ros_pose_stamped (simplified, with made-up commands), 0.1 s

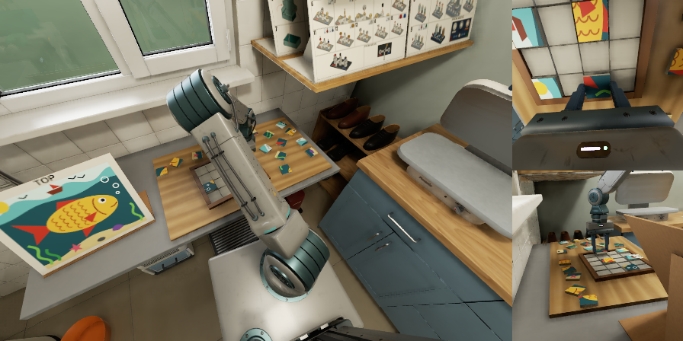R 556 -32 889, 0 0 -100, 98 19 0, 47. Camera -6 124 1537, 57 -21 -79, -35 -94 0
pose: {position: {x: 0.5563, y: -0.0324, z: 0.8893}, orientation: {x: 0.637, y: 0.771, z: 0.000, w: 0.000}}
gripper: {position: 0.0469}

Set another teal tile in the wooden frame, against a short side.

pose: {position: {x: 0.5561, y: -0.0327, z: 0.8812}, orientation: {x: 0.637, y: 0.771, z: 0.000, w: 0.000}}
gripper: {position: 0.0371}
